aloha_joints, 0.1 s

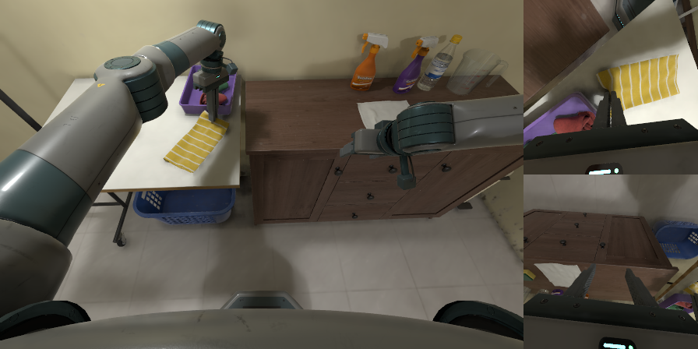R joints 97 57 -113 141 47 -76 -85, 525 -264 952, 50 -1 -86, 4 100 1, 70. L joints 80 4 -90 26 85 -95 -97, 765 175 865, -21 12 -97, -85 46 24, 4. Torso joints 730. Base. Head 0 56. Camera 128 -2 1443, 56 0 -83, 0 -100 0
[1.404, 0.076, -1.575, 0.452, 1.480, -1.651, -1.685, 0.03, 1.687, 0.994, -1.971, 2.463, 0.824, -1.331, -1.482, 0.55, 0.730, 0.000, 0.000, 0.000, 0.000, 0.977]

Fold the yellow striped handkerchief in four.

[1.403, 0.096, -1.573, 0.492, 1.480, -1.652, -1.665, 0.04, 1.687, 0.993, -1.970, 2.463, 0.824, -1.331, -1.482, 0.55, 0.730, 0.000, 0.000, 0.000, 0.003, 0.975]
